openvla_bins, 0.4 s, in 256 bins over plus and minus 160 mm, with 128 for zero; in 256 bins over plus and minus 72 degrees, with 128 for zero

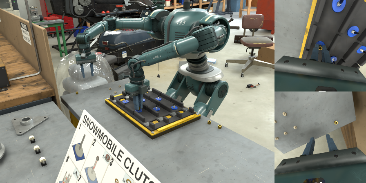R -286 -98 1465, 5 92 40, -95 17 -27, 39. L 6 69 1168, 5 92 40, 75 -30 59, 12. Base. Camera 585, -5 -91 -40

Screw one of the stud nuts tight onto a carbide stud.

128 128 128 128 128 128 91 128 129 127 130 172 147 0 128 128 128
